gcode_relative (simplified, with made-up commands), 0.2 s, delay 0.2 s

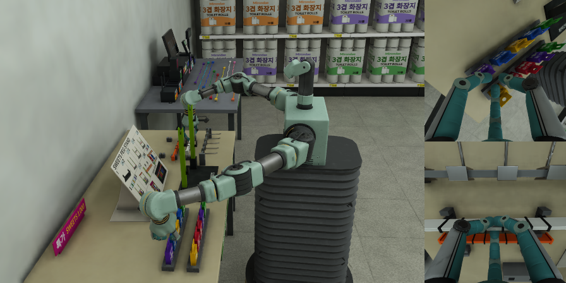R 607 -349 65, 0 0 -100, 45 89 0, 3, tips 0 -9 144, 5 0 145, -12 6 146. L 497 558 132, 3 -49 -87, 5 -87 49, 15, tips 0 16 146, 13 -7 146, -13 -8 146. Base. Camera 128 1670 1052, 16 -89 -44, -99 -16 -3

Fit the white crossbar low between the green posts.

T1 G91 G1 X-30.8 Y9.9 Z30.4 A0.0 B0.0 C0.0 S23.6
T1 M100 (thumb) 0.0 4.4 -4.4
T1 M100 (index) -5.0 -2.5 -7.5
T1 M100 (middle) 5.5 -3.4 -7.4
T2 G91 G1 X0.0 Y0.0 Z0.0 A0.0 B0.0 C0.0 S15.2
